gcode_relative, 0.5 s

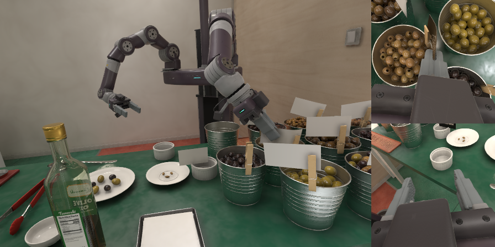R 467 -100 168, 2 94 -34, 100 -3 -1, 68. L 509 555 175, -20 61 -77, 98 10 -18, 4. Camera 1052 690 376, -75 -60 -29, -61 79 -7

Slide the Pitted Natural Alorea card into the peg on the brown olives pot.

T2 G91 G1 X1.4 Y0.5 Z7.1 A0.0 B0.0 C0.0 S0.0
